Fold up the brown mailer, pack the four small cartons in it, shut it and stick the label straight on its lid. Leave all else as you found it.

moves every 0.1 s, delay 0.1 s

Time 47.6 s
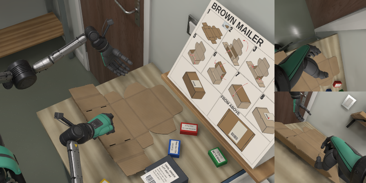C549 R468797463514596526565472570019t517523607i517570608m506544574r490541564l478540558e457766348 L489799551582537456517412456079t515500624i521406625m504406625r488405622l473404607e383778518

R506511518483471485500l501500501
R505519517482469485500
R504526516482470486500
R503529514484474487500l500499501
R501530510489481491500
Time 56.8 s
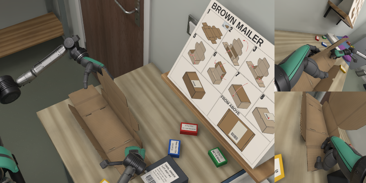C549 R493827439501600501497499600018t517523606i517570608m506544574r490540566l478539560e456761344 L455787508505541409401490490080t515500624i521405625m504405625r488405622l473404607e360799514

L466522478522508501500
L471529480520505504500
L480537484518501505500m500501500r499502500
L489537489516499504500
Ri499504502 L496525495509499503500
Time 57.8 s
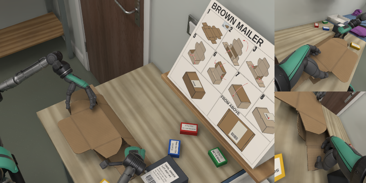C549 R493827439501600501497499600018t517524606i517571607m506544574r490540566l478539560e456761344 L440804499498573431401491493079t515500624i521406625m505406625r491404621l473404607e343803514

hold
Lr494504501
Lr494504501
Lr494504501
Lr493504501
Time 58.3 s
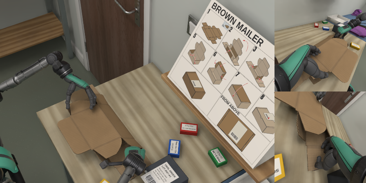C549 R493827439501600501497499600018t517524606i517571607m506544574r490540566l478539560e456761344 L441804499498572431401491493079t515500624i521406625m504406625r490405622l473404607e343803514

Rt499497503
Lr493504501
Lr492504500
hold
Lr493504500
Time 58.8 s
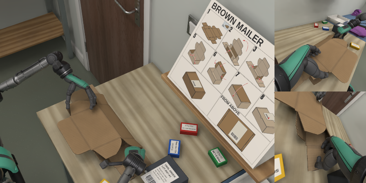C549 R493827439501600501497499600018t517524606i517570607m506544574r490540566l478539560e456761344 L441804499498572431401491493079t515500624i521406625m504406625r488406622l473404607e343803514

hold
Lr494502501
Ri499504503 Lr495501501
hold
Lr496500501
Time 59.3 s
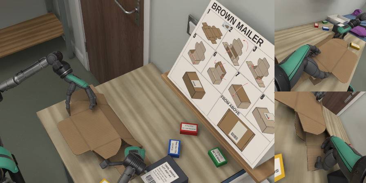C549 R493827439501600501497499600018t517524606i517570607m506544574r490540566l478539560e456761344 L440804499498572431401491493079t515500624i521406625m504406625r486407622l472404607e343803514

hold
Lr496499500
hold
Lr497498500
Rt499497503 L503497506496499502500
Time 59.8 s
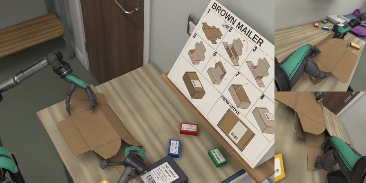C549 R493827439501600501497499600018t517524606i517570607m506544574r490540566l478539560e456761344 L440804499498572431401490493079t515500624i521406625m504406625r486407622l472404607e343803514

L502482514490500501500r497497500
L505471524485499499500
Ri499505503 L510469532483497497500l500501501
L516475537483495497500
Rt498497503 L520482542484493498500l501500500
